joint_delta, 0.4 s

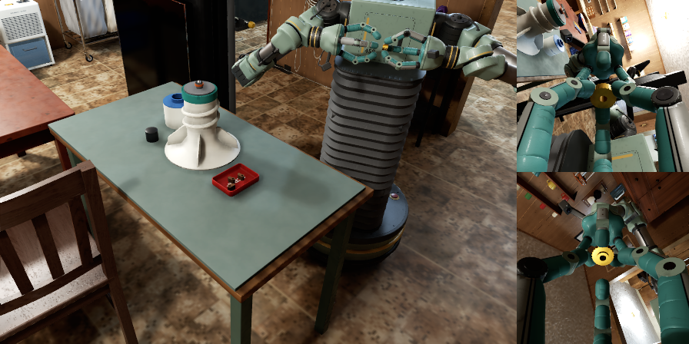R joints 54 39 -29 125 -81 56 34, 400 -21 1132, 0 100 0, -94 0 -35, 40, tips 0 -28 147, 24 14 146, -25 14 147. L joints 75 53 -62 125 -48 31 -43, 401 18 1132, 0 -100 0, 18 0 98, 21, tips 0 19 145, 16 -9 145, -16 -10 145. Torso joints 269. Base. Camera 1603 33 1550, -76 -24 -61, -32 95 3

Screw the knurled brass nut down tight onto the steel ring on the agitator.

R532593520442554658283501t500501500i500501500m500500500 L574494429483491505616485t500481490i476512484m523515484 B500500500
